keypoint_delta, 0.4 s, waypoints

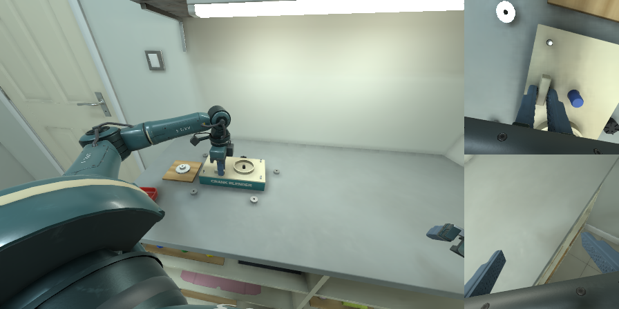R 421 291 114, 57 70 43, 59 1 -81, 110. L -40 379 459, 0 100 0, 15 0 99, 16. Base. Head 39 34. Camera 444, 0 56 83, 100 0 0

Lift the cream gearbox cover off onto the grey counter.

L500492500498500485502500515 B500500500 E499500
